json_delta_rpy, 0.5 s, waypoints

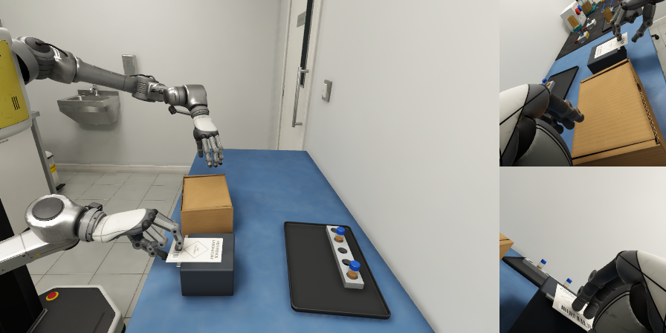R 612 -254 78, 64 -1 -77, 77 0 64, 29, tips 15 28 134, 25 73 135, 7 73 135, -11 44 71. L 652 126 139, 5 -9 -99, -47 87 -10, 104, tips 9 10 133, 25 -112 135, 6 -113 135, -11 -113 131. Base. Camera 750 -716 480, 6 91 -40, 100 -5 4

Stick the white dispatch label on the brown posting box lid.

{"right": {"position": {"x": 13.8, "y": 0.1, "z": 6.0}, "rotation": {"roll": 0.1, "pitch": -0.8, "yaw": 0.6}, "grip": 0.27, "thumb": {"thumb_x": -0.3, "thumb_y": 0.4, "thumb_z": 0.0}, "index": {"index_x": 0.0, "index_y": 0.1, "index_z": 0.0}, "middle": {"middle_x": 0.0, "middle_y": 0.1, "middle_z": 0.0}, "ring": {"ring_x": 0.0, "ring_y": 0.0, "ring_z": 0.1}}, "left": {"position": {"x": -1.0, "y": 0.3, "z": 0.3}, "rotation": {"roll": 0.1, "pitch": 0.0, "yaw": 0.1}, "thumb": {"thumb_x": 0.3, "thumb_y": 0.2, "thumb_z": 0.0}, "index": {"index_x": -0.1, "index_y": 0.3, "index_z": -0.2}, "middle": {"middle_x": 0.0, "middle_y": -0.2, "middle_z": 0.0}, "ring": {"ring_x": 0.0, "ring_y": 0.5, "ring_z": 0.0}}, "base": {"forward": 0.5, "left": 0.3, "turn_left": 0.0}}
